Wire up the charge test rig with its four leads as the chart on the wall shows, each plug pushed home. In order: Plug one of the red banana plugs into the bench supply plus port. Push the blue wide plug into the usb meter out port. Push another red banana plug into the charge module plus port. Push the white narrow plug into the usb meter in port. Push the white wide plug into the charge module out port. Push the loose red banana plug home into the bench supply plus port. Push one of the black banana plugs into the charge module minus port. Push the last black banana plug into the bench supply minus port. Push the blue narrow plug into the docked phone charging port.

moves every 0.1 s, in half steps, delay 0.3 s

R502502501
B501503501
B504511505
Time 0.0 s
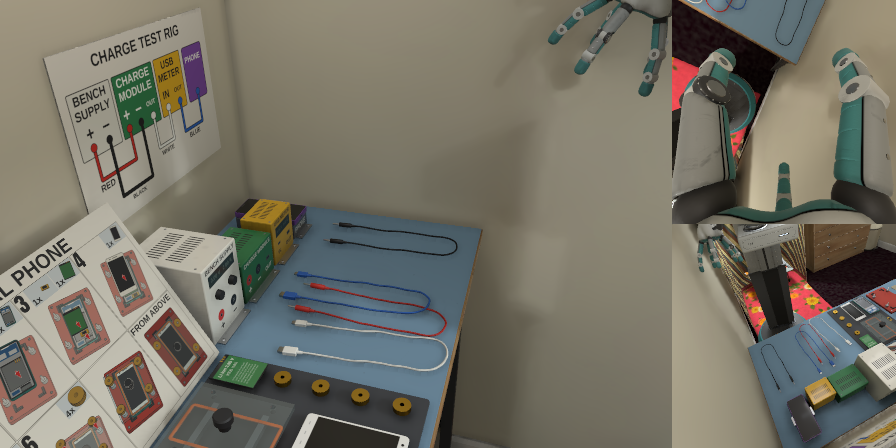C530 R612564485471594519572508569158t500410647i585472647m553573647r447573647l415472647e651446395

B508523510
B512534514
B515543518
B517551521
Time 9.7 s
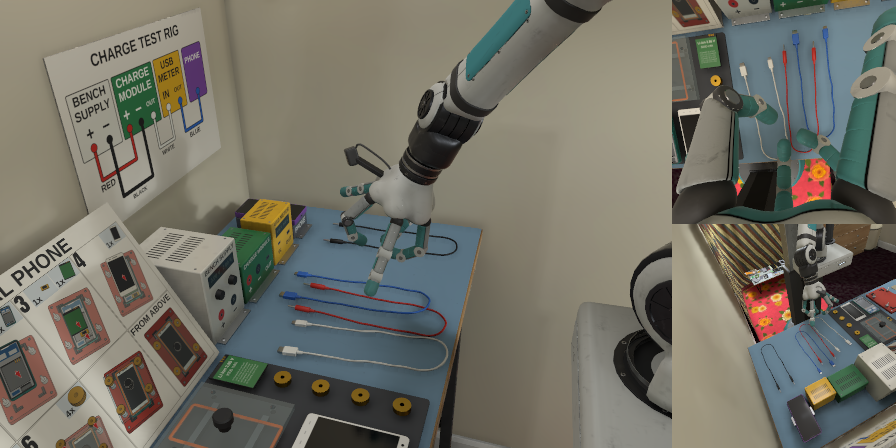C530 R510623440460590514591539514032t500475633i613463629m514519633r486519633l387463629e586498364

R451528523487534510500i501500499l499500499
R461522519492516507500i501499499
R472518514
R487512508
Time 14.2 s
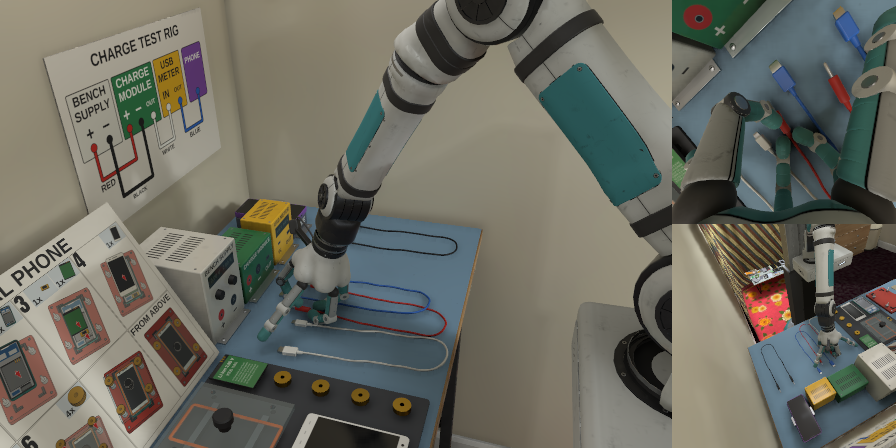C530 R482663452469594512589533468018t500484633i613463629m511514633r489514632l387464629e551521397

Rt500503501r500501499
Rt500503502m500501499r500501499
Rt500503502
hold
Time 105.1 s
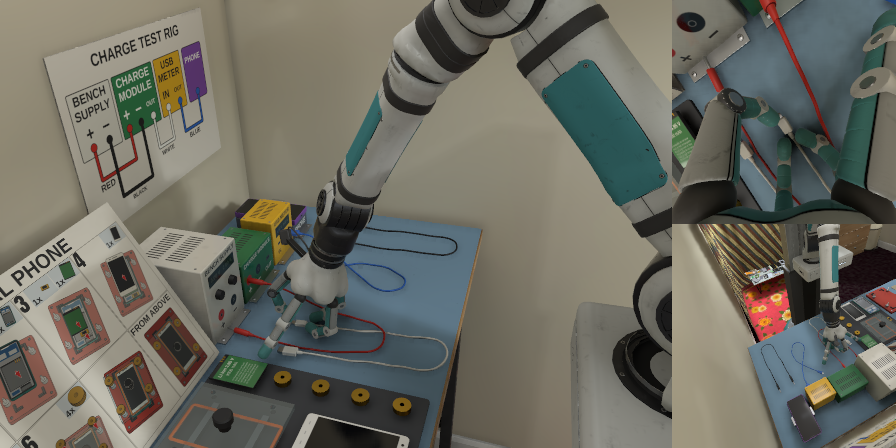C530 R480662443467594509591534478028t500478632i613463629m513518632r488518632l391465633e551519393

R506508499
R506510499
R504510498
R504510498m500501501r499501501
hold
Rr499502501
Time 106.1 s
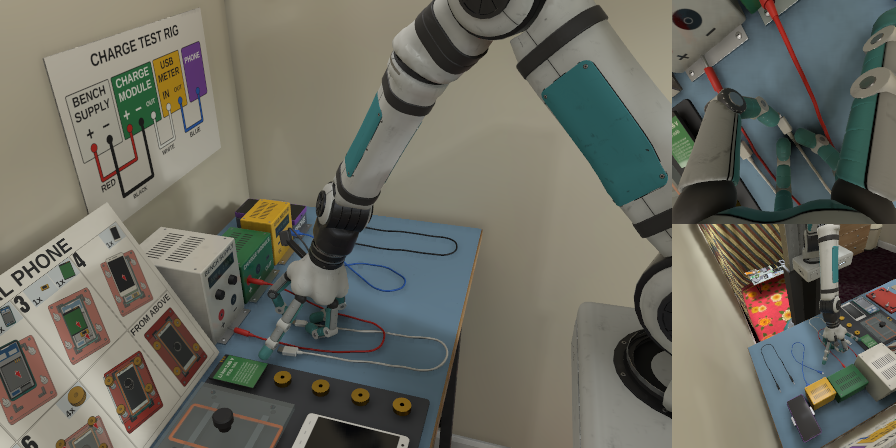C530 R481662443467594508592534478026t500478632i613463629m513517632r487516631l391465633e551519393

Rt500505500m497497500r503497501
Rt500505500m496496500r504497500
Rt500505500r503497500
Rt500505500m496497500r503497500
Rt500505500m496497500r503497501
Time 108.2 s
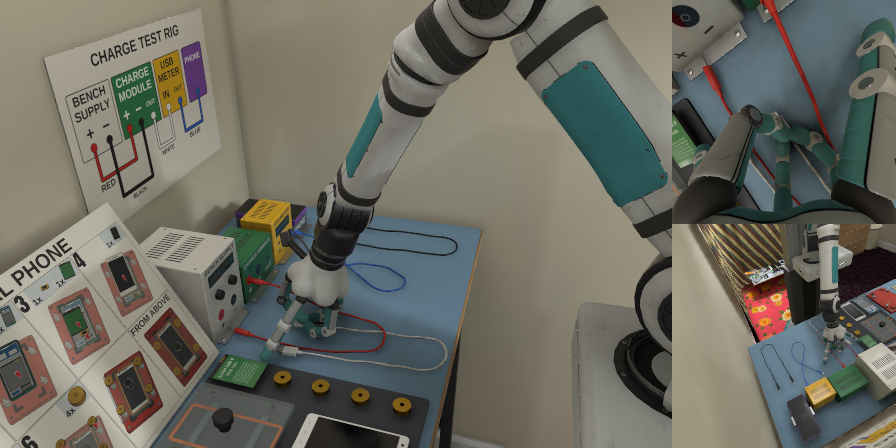C530 R481663443467594508592534478003t500500628i606466635m509510632r490510632l395466636e551520394

hold
Ri496501503l505502503
Ri494502503l505502502
Ri496501502
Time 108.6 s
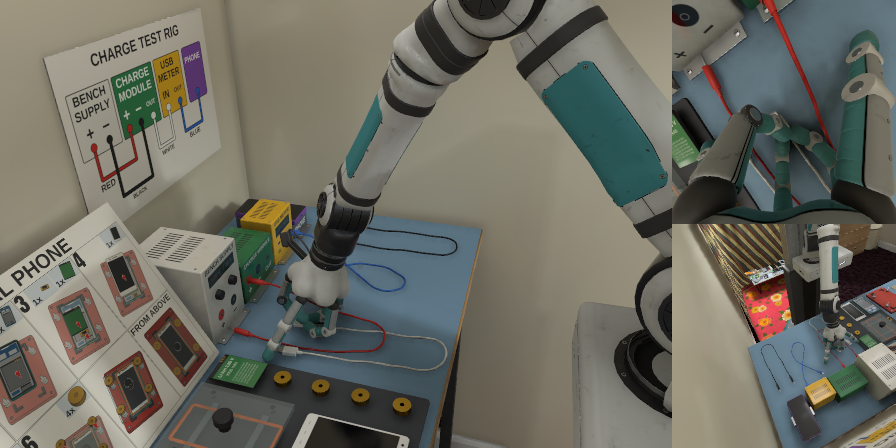C530 R481663442468594508592533479002t500500628i599468640m509509632r490510631l402468641e550520394

Ri499500500l503501501
Ri498501501l502500501
hold
hold
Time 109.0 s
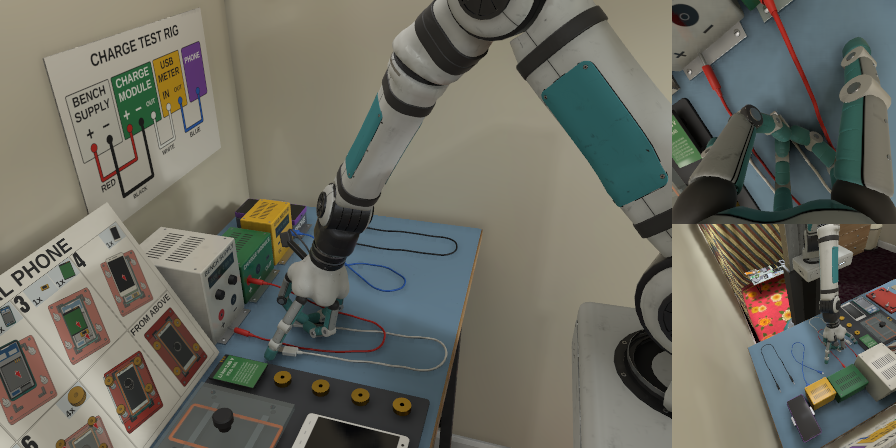C530 R481663442468594508592533479002t500500628i594470643m509509632r490510631l410471644e550520394

R503506500i497501501
R504500498499500504500
R504492498
R506482499i499500501
R506474499
R506470499500500503500
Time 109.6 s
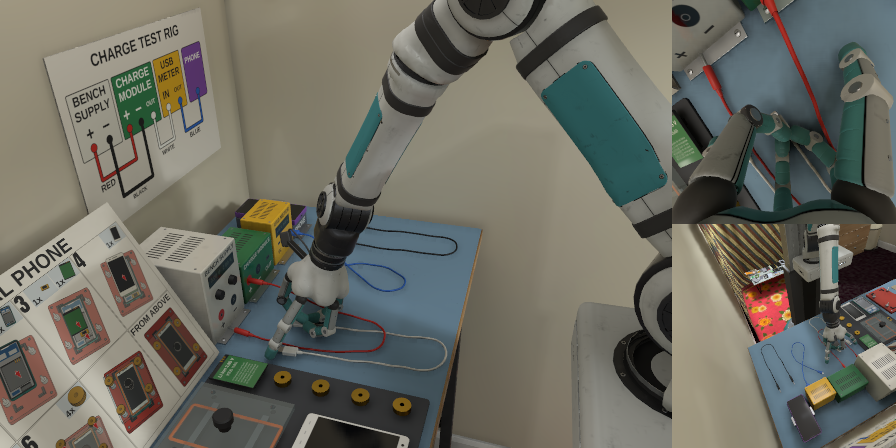C530 R481663442467594508592534478002t500500629i590471645m509510632r490510631l411471645e551519394

R504466498
R504462498
R504460501
R504464501
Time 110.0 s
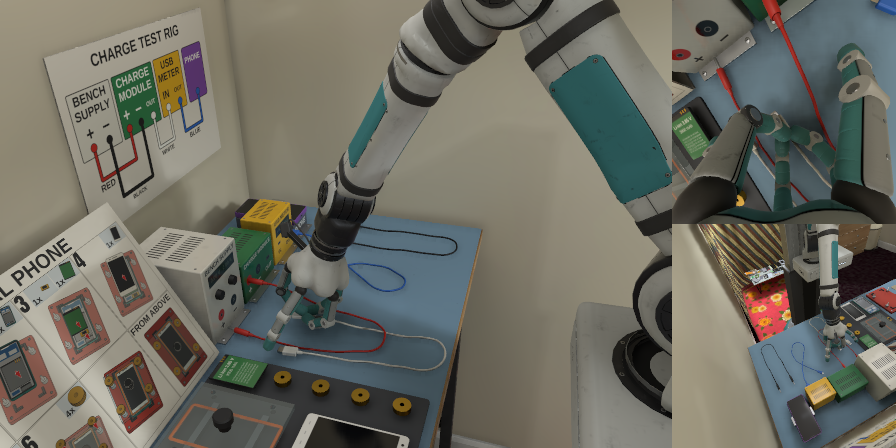C530 R481657442466594508591535478002t500500629i590471645m509509632r490510632l411471645e553516391

R506478499
hold
hold
hold
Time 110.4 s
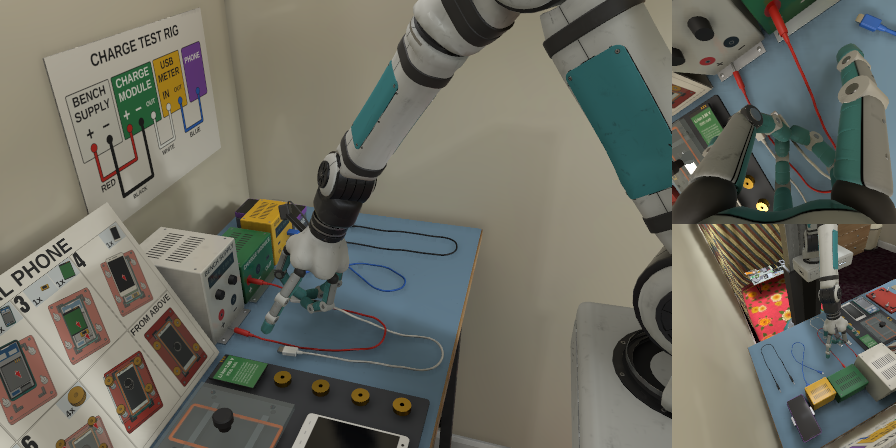C530 R481649443466594508591535478002t500500629i590471645m509509632r490510632l411471645e557512387

Ri501500499l501501500
Ri496501501m494495495l508503503
Ri491503504l509503504
Ri491503504l509503503
Ri491503503l509503503
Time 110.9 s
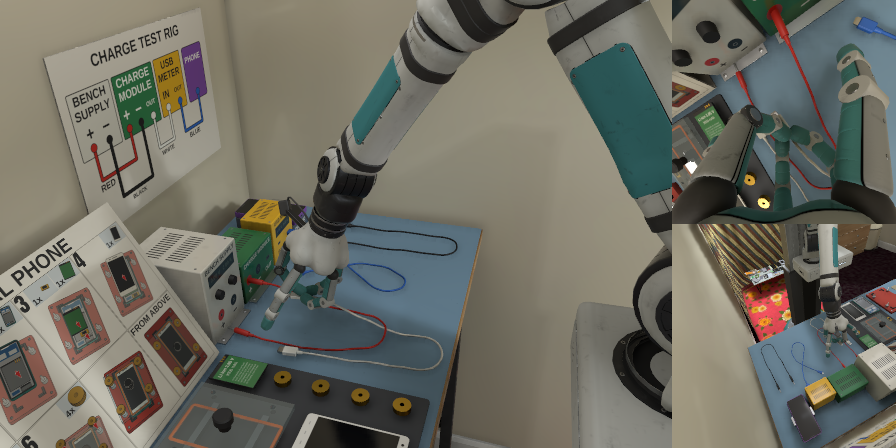C530 R481648443466594508591535478002t500500629i590471645m509509632r490510632l412471645e558512387

Ri491503503l509503503
Ri491503503l509503502
Ri491503502l509503502
Ri491503502l509503502
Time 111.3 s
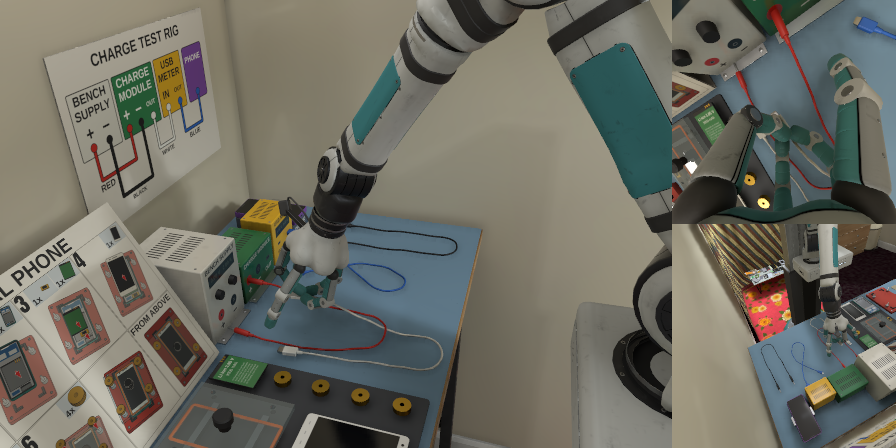C530 R481648443466594508591535478002t500500629i579474649m509510632r490510632l423475649e558512387

hold
hold
R504498498i478507501l522507501
R504496498i478507501l522507500
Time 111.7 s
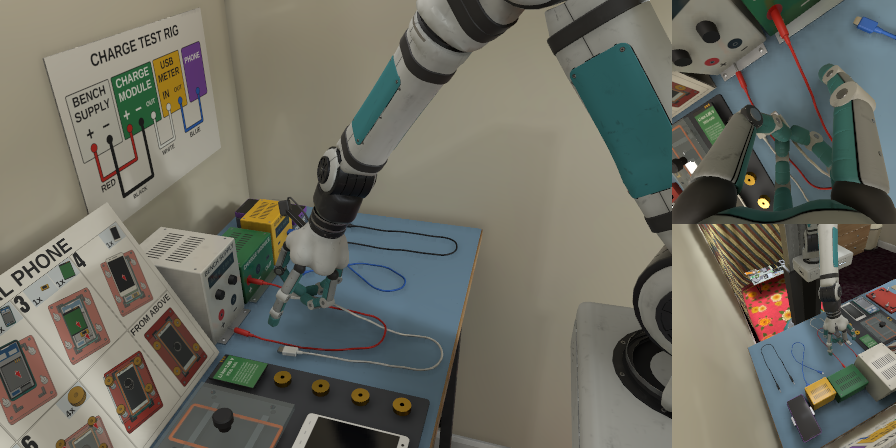C530 R481648442466594508591535478002t500500629i569478652m509510632r490510632l433478652e558512387

R503494500i478507500l522507499
R503494500i479507497l521507497
R504494501i479507496l520507496
R506494499i480507495l518506496
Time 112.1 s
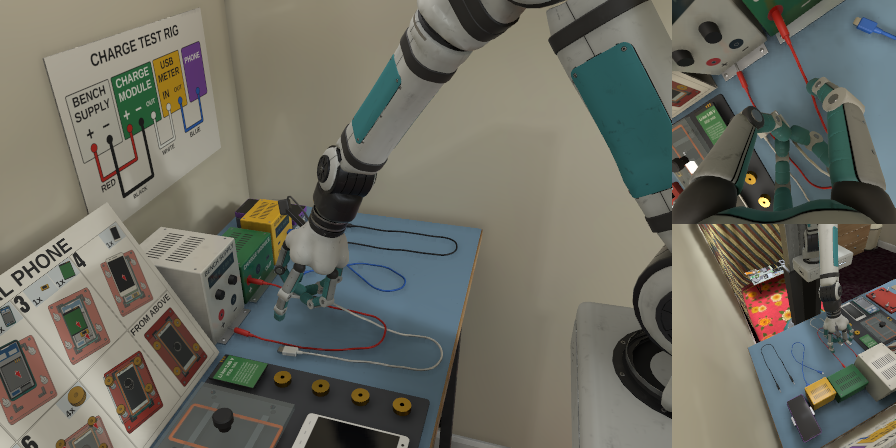C530 R481647442466594508591535478002t500500629i550484653m509510632r490510632l453485653e558512387

hold
Ri488504497l510503497
hold
hold
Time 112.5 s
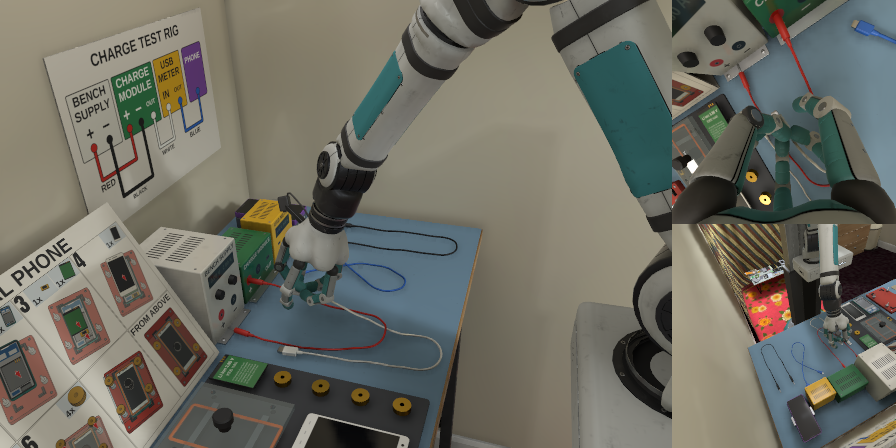C530 R481646442466594508591535478003t500501629i526492649m509510633r490509631l474492649e559511386

Ri498500499
Rt500488507i528491507m504508500r496509502l473491507
Rt500461512i585472490m505509501l415473491
Rt500465507i591470480l409471480
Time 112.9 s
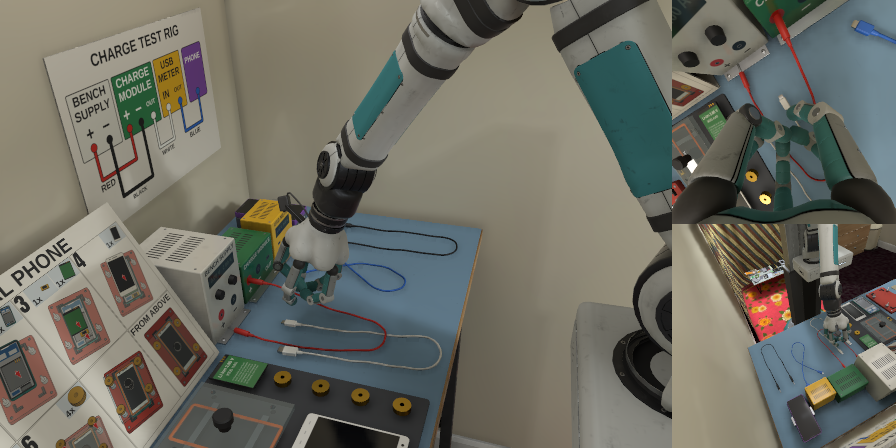C530 R481646442466594508591535478002t500502628i518495647m508509632r492509631l482494647e559511386

Rt500481498
Rt500501495r499501500
Rt500506497
Rt500505499
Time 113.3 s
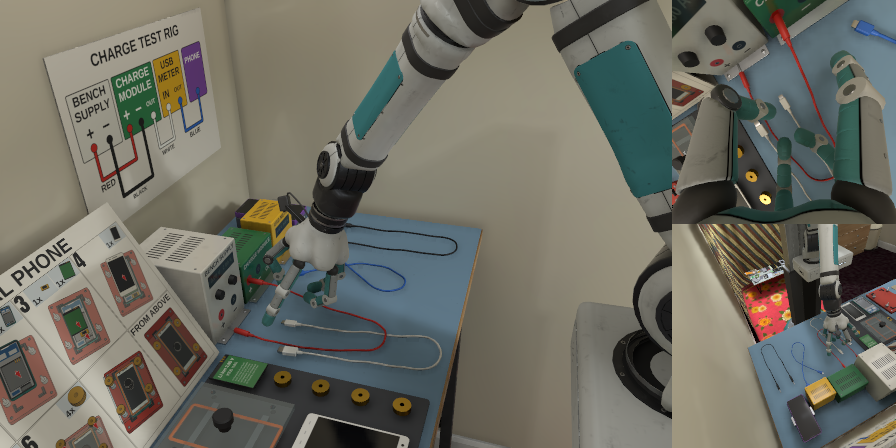C530 R481646442466594508591535478033t500469637i596469642m513517633r488517633l404469642e559511386

Rt500506499l499499499
Rt500503500
Rt500503500
R503502500
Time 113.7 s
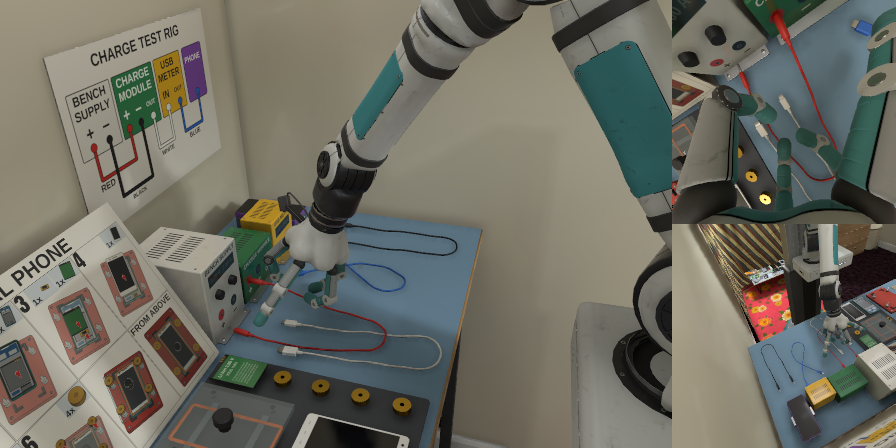C530 R481646442466594508591535478031t500474633i612463629m513518633r488518633l387464629e559511386

R498510499500502500500
R492518497500504500500
R490522497500504500500
R490524497499506502500
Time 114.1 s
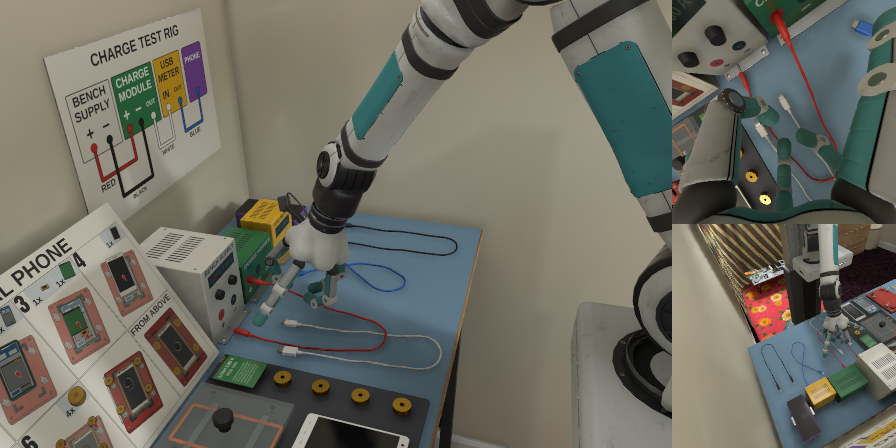C530 R481646442466594508591535478028t500478633i612463629m513518633r488518633l387463629e559511386

R490524497
R491522496502504501500
R497514498
hold
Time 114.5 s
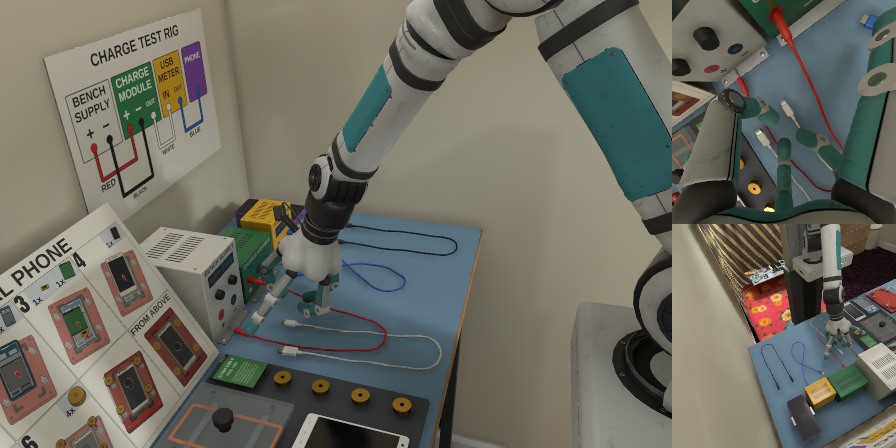C530 R478651442466594509590535474028t500478633i612463629m513518633r488518633l387463629e555513388

R506500499499500502500
hold
hold
R503520502
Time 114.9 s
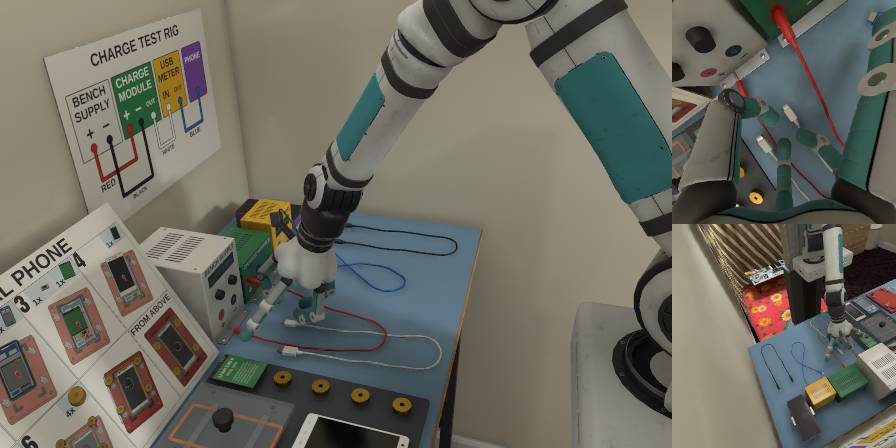C530 R476653442466594511590535473028t500478633i612463629m513518633r488518633l387463629e553515388

R502538504500498500500
R502542504
R502534504499498502500
R506526502499498502500
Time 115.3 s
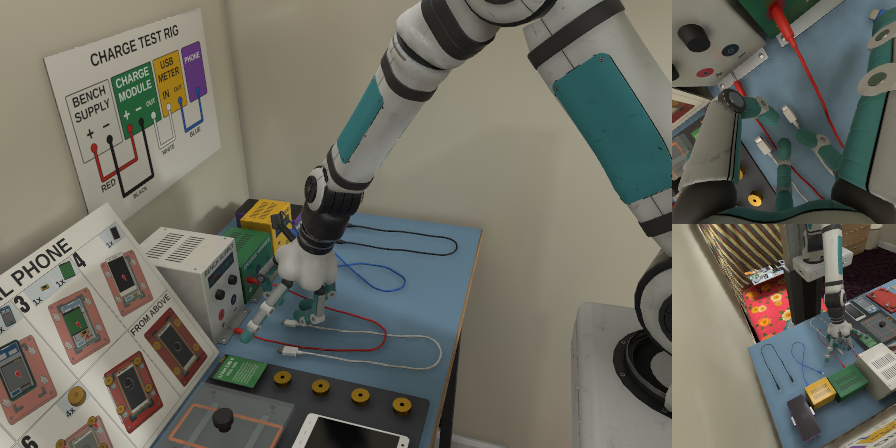C530 R476655442466594510590535473028t500478633i612463629m513518633r487518633l387463629e553516389

R507520500
hold
R504506498
hold
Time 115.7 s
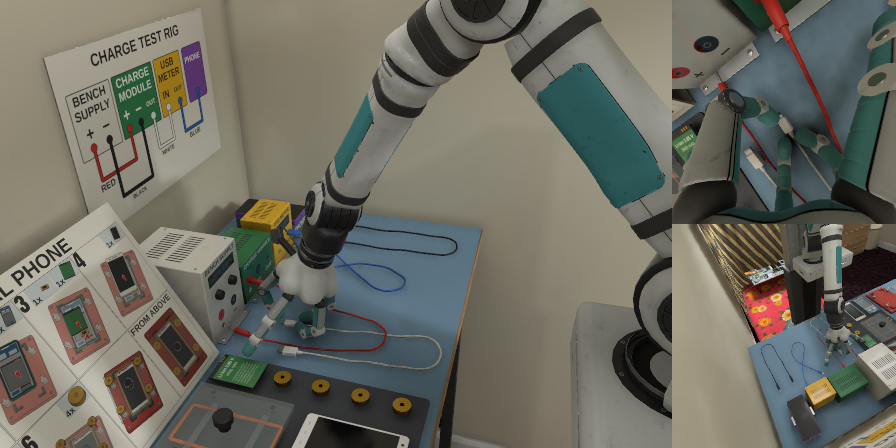C530 R476662443466594510590535475028t500478633i612463629m513518633r487518633l387463629e549520393

hold
hold
Rr499501501
R504508498m499500500
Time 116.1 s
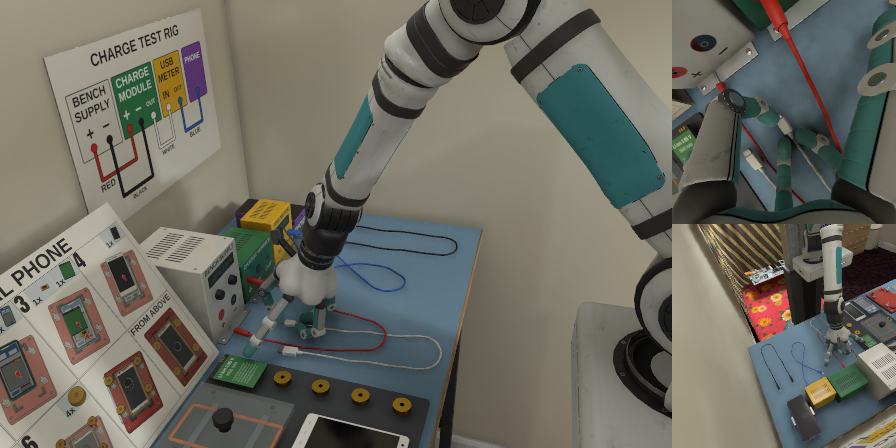C530 R476662443467594510590535475028t500478633i612463629m513518633r487517632l387463629e549520393

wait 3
R504508498t500504499m498498500r502498500
Rt500505499m497496500r503497500
R504510498t500505500r503497500
Rt500504500m497497500r503496500
Rt500504500m497497500
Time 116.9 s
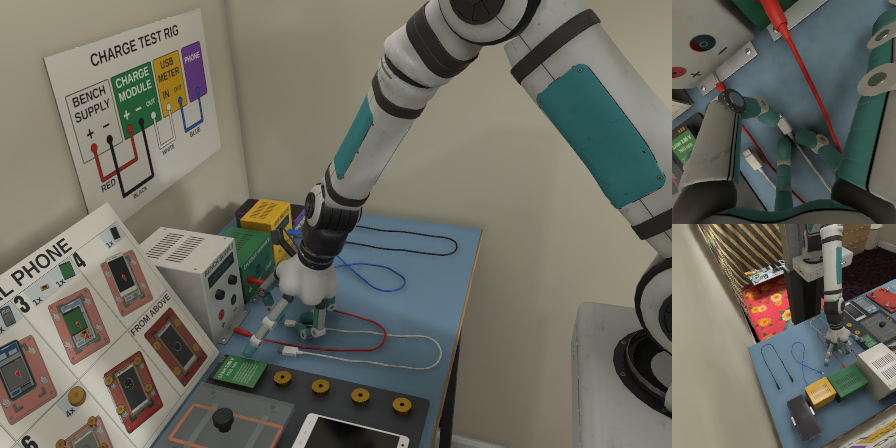C530 R476662443467594510590535474027t500479633i612463629m513517632r487517632l387463629e549521393

Rt500505500m497497500r503497500
Rt500505500m497497500r503497500
Rt500505500m499501500r500501500
Rt500505500
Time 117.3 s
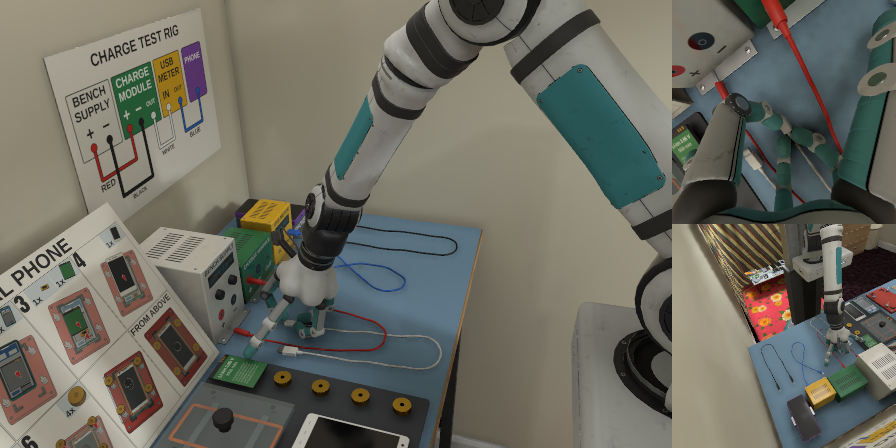C530 R476663443467594509590534474016t500485632i612463629m510513632r490513632l387463629e549521393

Rt500505500r500502500
Rt500505500
Rt500501499i500500501m498499499r501500500l501500501
Rt500503496i497501503m496496497r503496497l505502504
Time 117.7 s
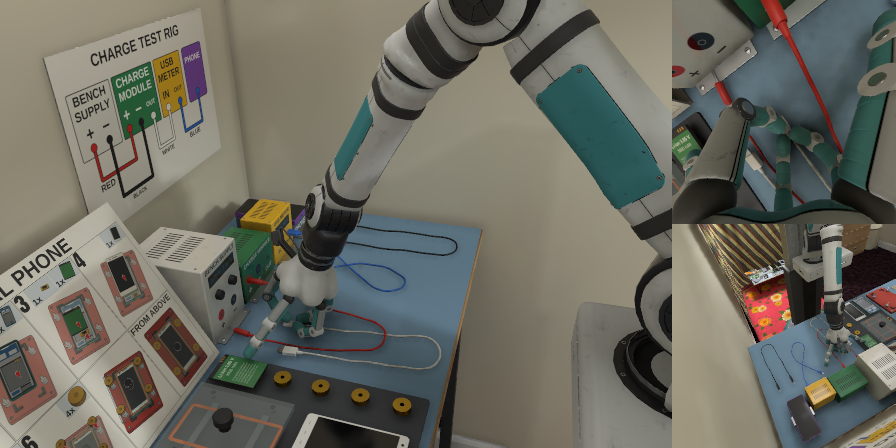C530 R476663443467594509590535475010t500491632i612463629m510511632r490512632l387463629e549521393

Rt500505494i494502505m494493495r505494495l506502505
Ri494502505m494494495r506494495l506502505
Rt500504497i494502505m494495495l506502505
R504506498i494502505l506502505
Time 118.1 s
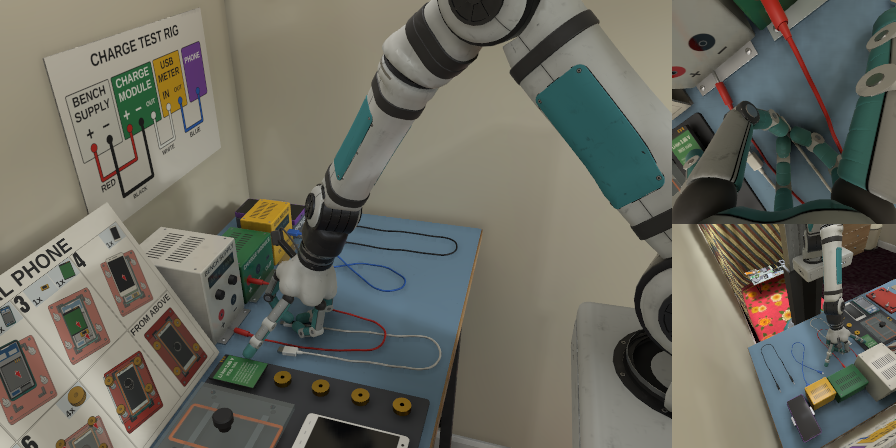C530 R476663443467594509590535475008t500495631i612463630m510511632r490512632l388464630e549521393

Ri494502505l506502504
R506508499i494502504l506502504
Ri494502504l506502504
Rt500503498i494502504r506497496l506502504
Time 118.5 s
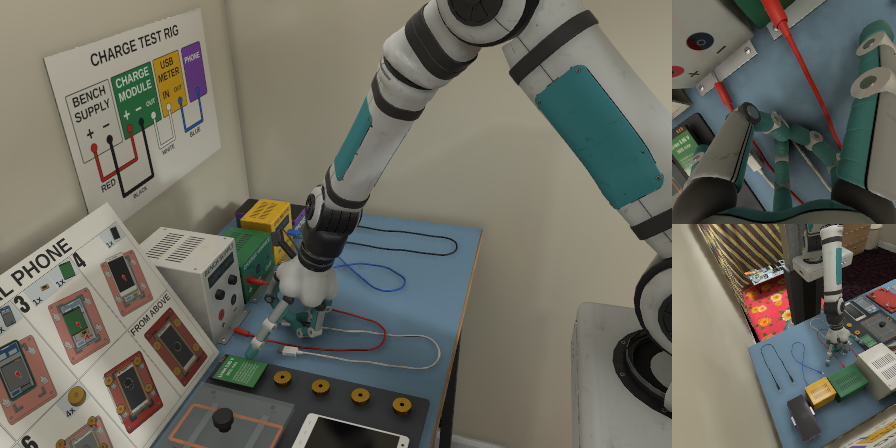C530 R476663443466594509590535474002t500498628i605466636m510508631r490508630l395466635e548521393

Ri493502504l507502504
Ri494502503l507502504
Rl507502504
Ri496501502l506502503
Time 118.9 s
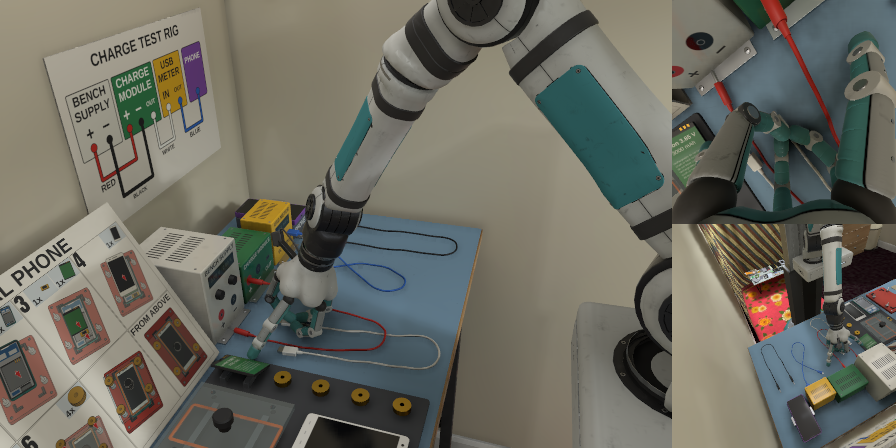C530 R476663443466594509590535474002t500498628i598468641m510508631r490508630l401468640e548521394

Ri497501502
hold
hold
R504502498
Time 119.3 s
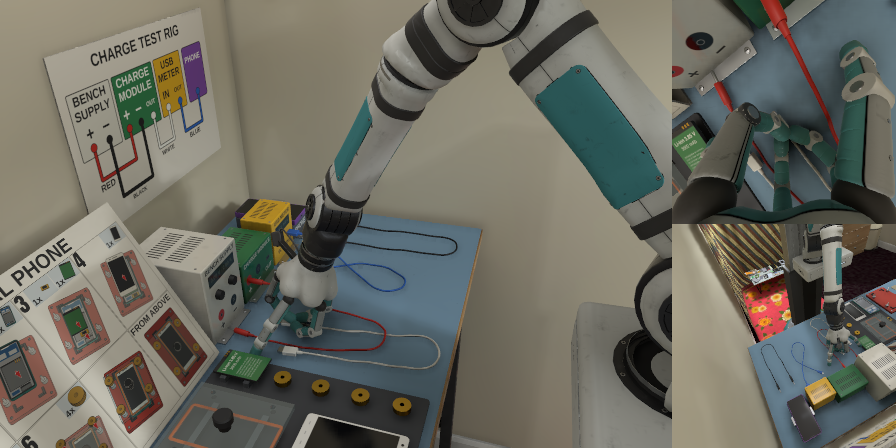C530 R476663443467594509590535474002t500498628i592470644m510508631r490508630l409470644e548521394

R504498498500498500500i500500499
R504490498m493496496
R504480498
R506474499t500503498
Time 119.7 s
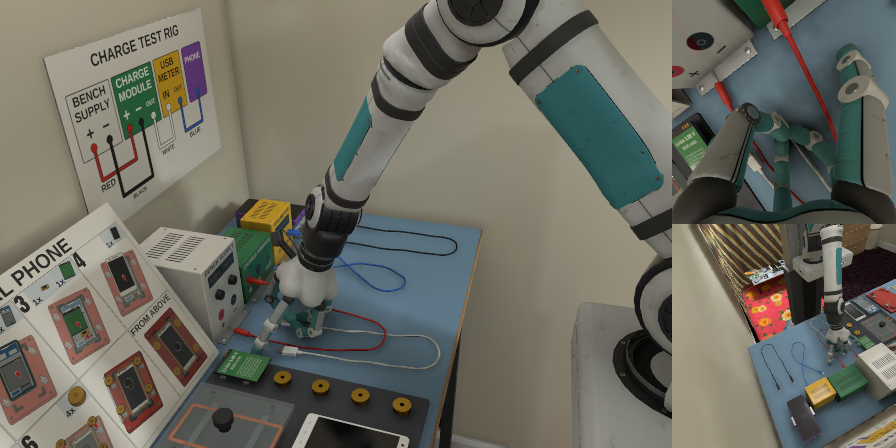C530 R476663443467594509590535475002t500498628i589471645m510508631r490508630l411471645e548521393

R504470501r507496496
R504466501499500502500i500500501
R504462498t500504498
R504460498
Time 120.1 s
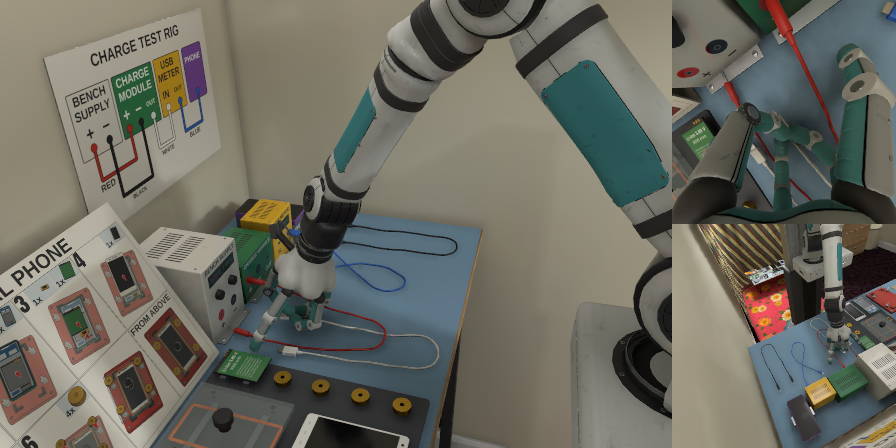C530 R476658443467594509591534475002t500498628i589471645m510508631r490508631l411471645e550519392

R503462500t500504497m493495495
R506478499t500504497
Ri500500499m492495494
Rr507495495
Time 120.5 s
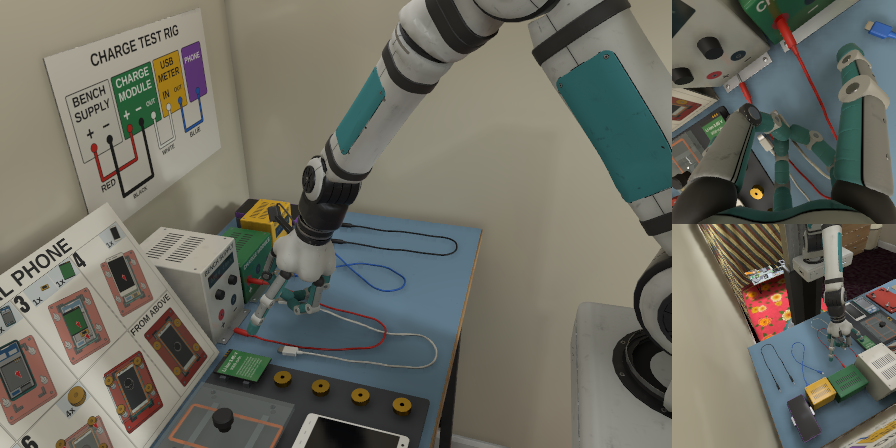C530 R476650443466594509590535475002t500499629i590471645m510508632r490508631l411471645e554515388

hold
R503500500i499501500l501501500
Ri491503504m494496495l508503503
Rl509503504
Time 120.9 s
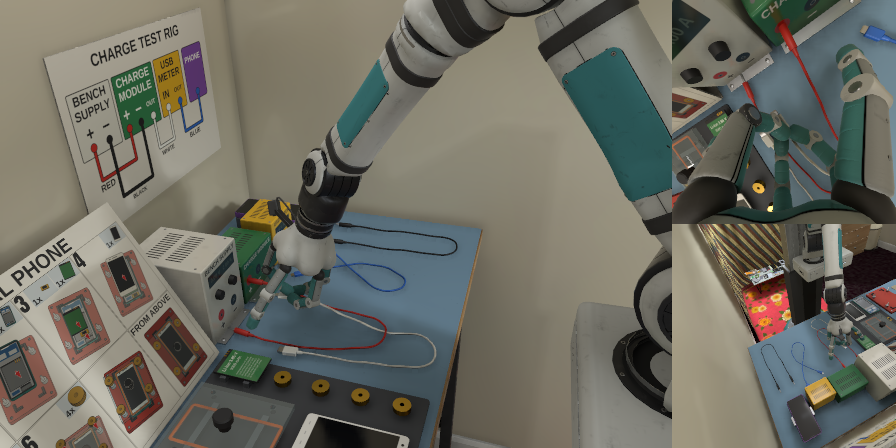C530 R476648443467594509590535475001t500499629i589471645m510508632r490508632l411471645e555513387

Ri491503503l509503503
Ri491503503r507496495l509503503
Ri491503503l509503503
Ri491503502l509503502
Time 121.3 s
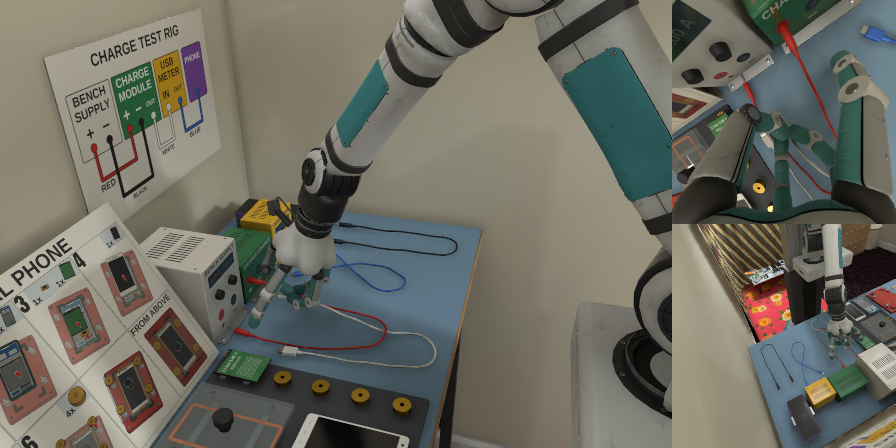C530 R476648443467594509590535475001t500499629i582473648m510508632r490508632l418473648e555513387

Ri491503502l509503502
Ri491503502l509503502
hold
hold
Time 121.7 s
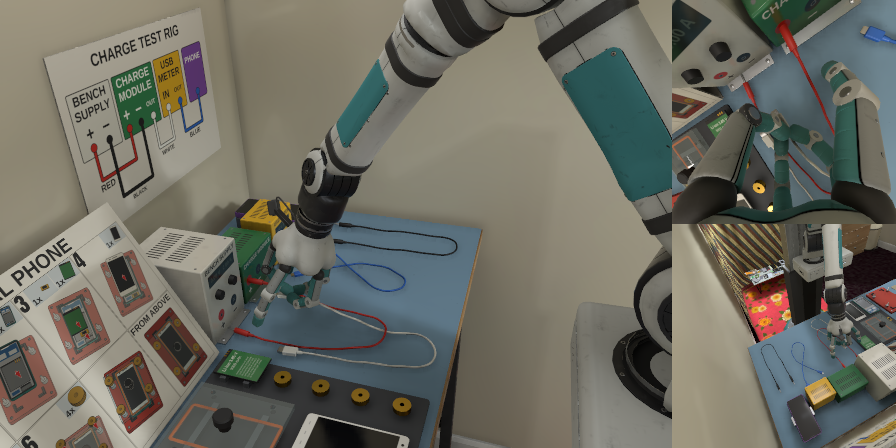C530 R476648443466594509590535475001t500499629i572477651m510508632r490508632l429477651e555513387

R504500501i488504501l512504501
R505498504i488504501l512504501
R506496505i488504501l512504501
R506494505i488504500l512504500
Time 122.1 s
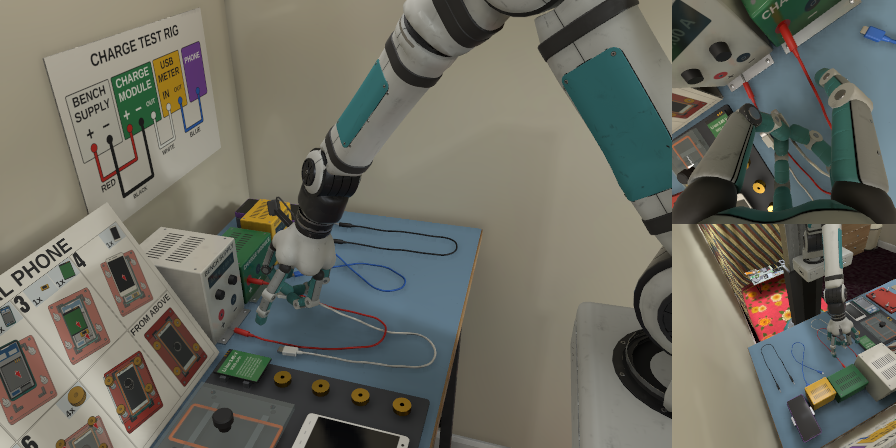C530 R476648443467594509590535475001t500499629i564479652m510508632r490508632l436479653e555513387

R505496504i488504499l512504499
R505496504i488504499l512504499
hold
hold
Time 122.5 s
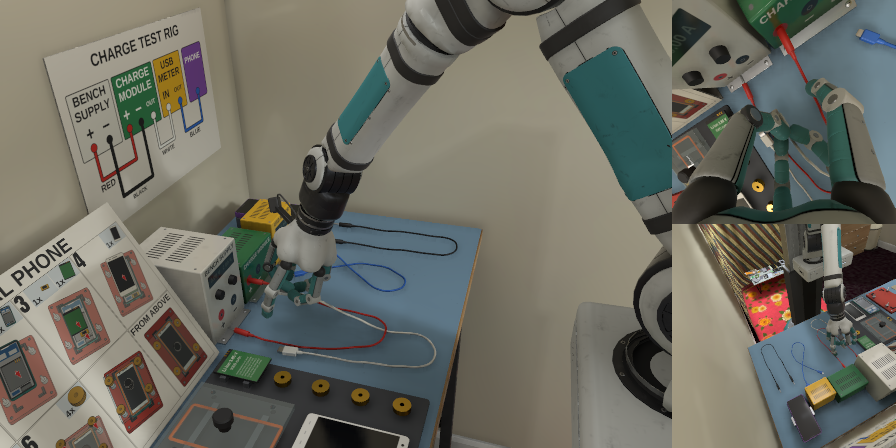C530 R476647444467594509590535475002t500498629i549484653m510508632r490508632l451484653e556513387

hold
Ri488504497l512504497
hold
R504500501i488504497l512504497
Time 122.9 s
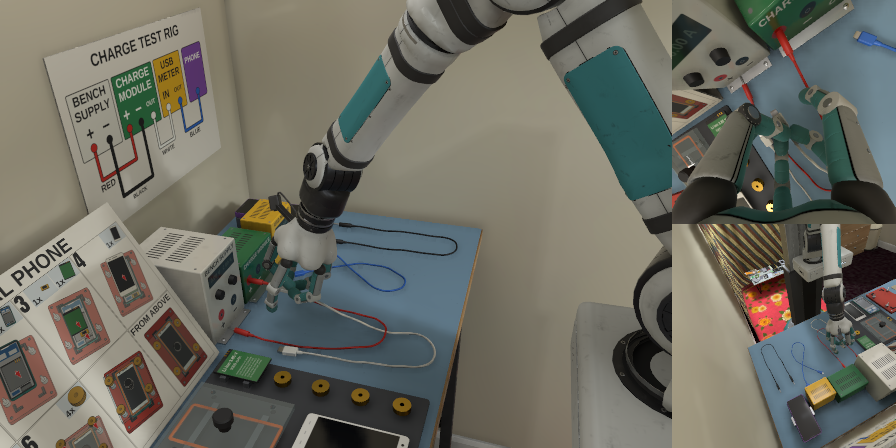C530 R476646444467594509590535475000t500500628i540487653m510508632r491507632l460487653e556513387

R512498514500502503500i490503497l510503497
R519496532499506504500i491503498l509503497
R529494551498506509500i491503498l509503497
R537494567500506513500
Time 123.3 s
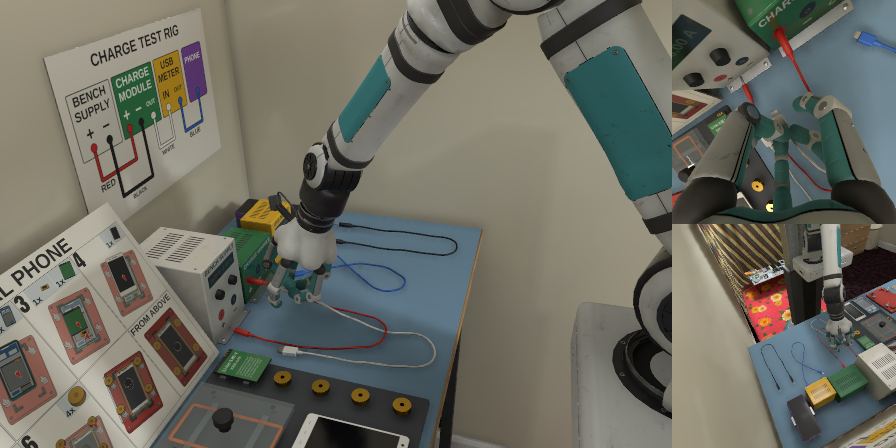C530 R477646445466594509590535475000t500500628i528491650m510508632r491507631l472491650e556513387

R539498579501506516500
R535504583502506517500
R531514585502504517500
R525520583505504516500
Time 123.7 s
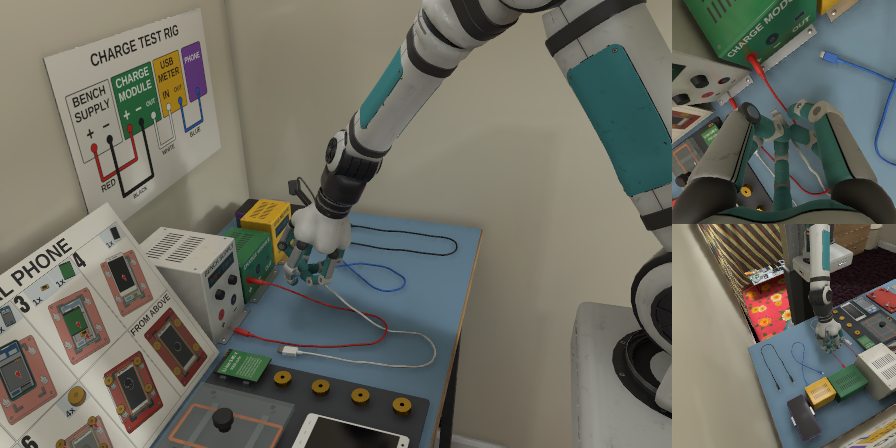C530 R482645457460591511586541471000t500500628i519494647m510508632r491507631l481494647e559513391

R518528583508502516500
R507534578511500516500
R495536561509500512500
R483534542507498508500
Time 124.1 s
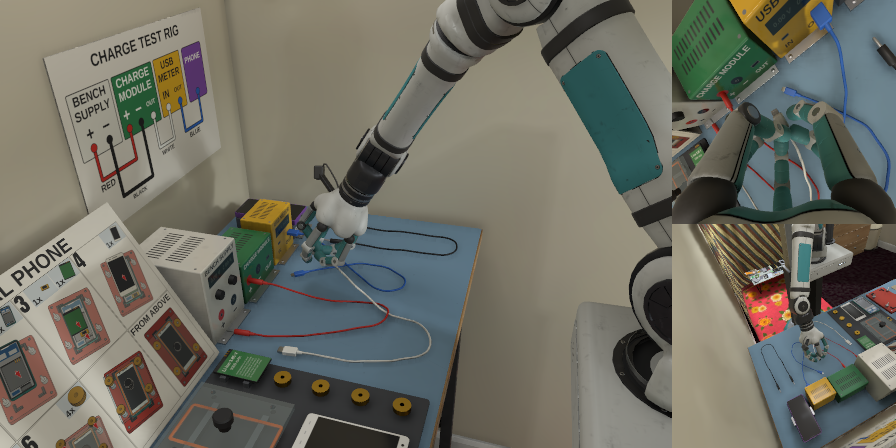C530 R487647476450585515579552469000t500500628i518494647m510508632r491507631l482494646e562519402

R478528523
R480522507503498502500
R488510499
hold
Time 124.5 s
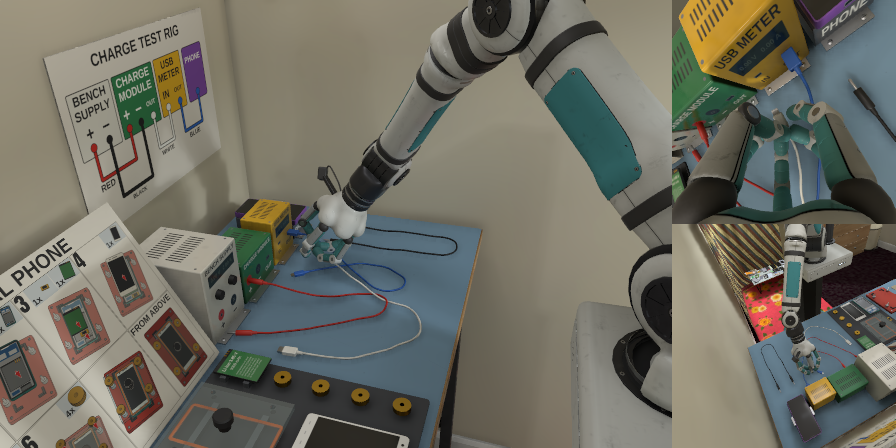C530 R485654490443580519576560473000t500500628i518494647m510508632r491507631l482494646e561528412

hold
hold
hold
R505502494
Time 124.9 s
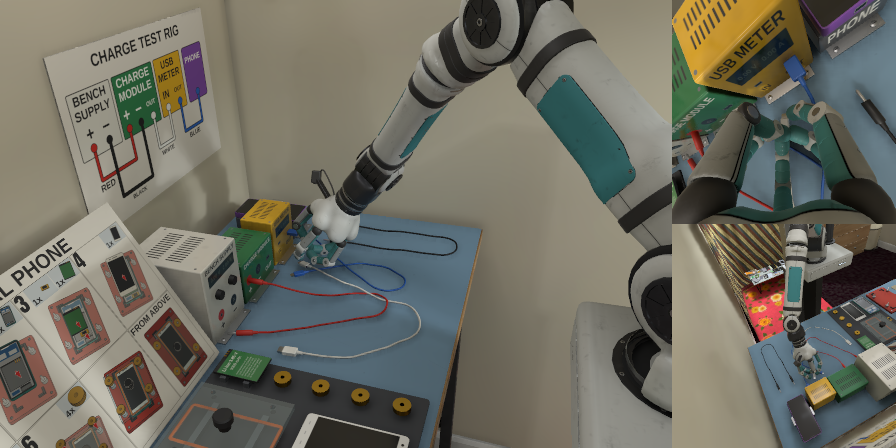C530 R482656491443580519575560474000t500500628i518494647m508508632r492508631l482494646e559532414

hold
hold
R504502495
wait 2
R504502491498510496500
R505504486494520491500
R505504484496522489500
R506504485496524489500
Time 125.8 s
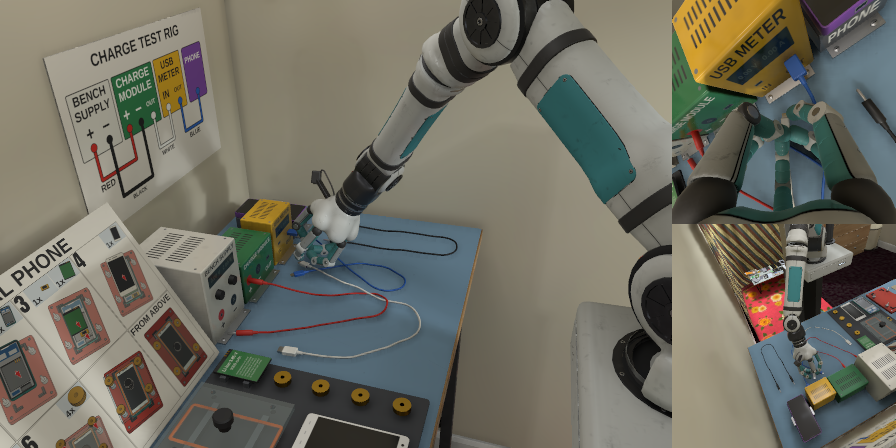C530 R482656490443580519575560474000t500500628i518494647m508508632r492508631l482494646e559531414

R507502488496524489500
R505502486496524489500
R507502488494524491500
R506504489494522491500
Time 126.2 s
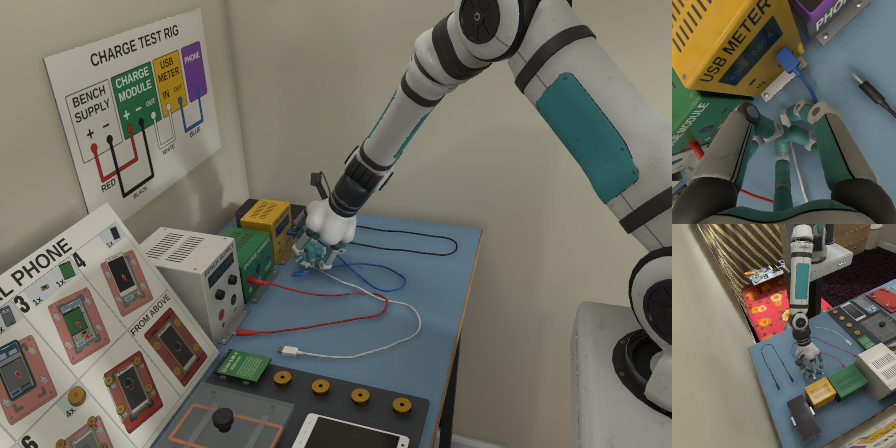C530 R482657489453585525574553460000t500500628i518494647m508508632r492508631l482494646e557529410

R505510494496514495500
R505518496
R507520498
R507516498
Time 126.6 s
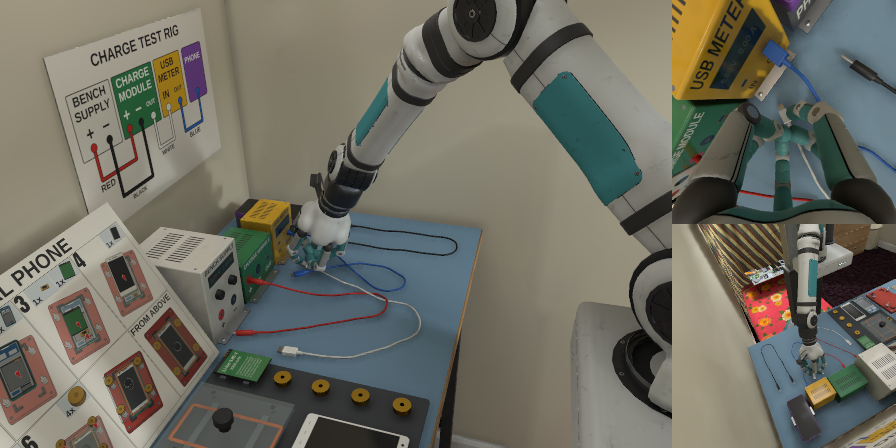C530 R482657487464589529570546445000t500500628i518494647m508508632r492508631l482494646e554528407

R505510496
R505506496
hold
hold
